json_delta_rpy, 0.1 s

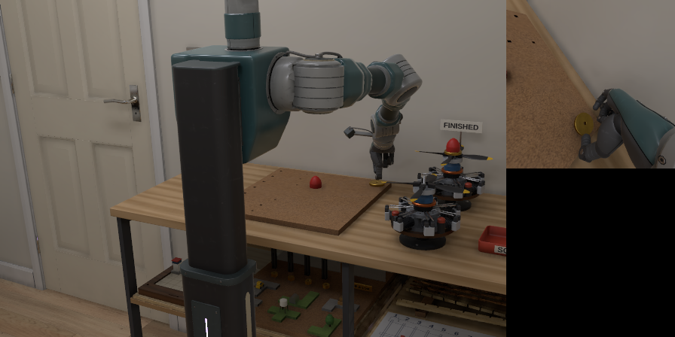R 732 -52 43, 0 -1 -100, 91 41 0, 33, tips 15 13 109, 15 80 110, 6 44 74, -10 40 66, -21 39 59. Base. Camera -1102 -712 695, 82 49 -30, 50 -86 -5

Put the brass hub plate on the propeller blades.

{"arm": {"position": {"x": 0.8, "y": 0.5, "z": -7.0}}}
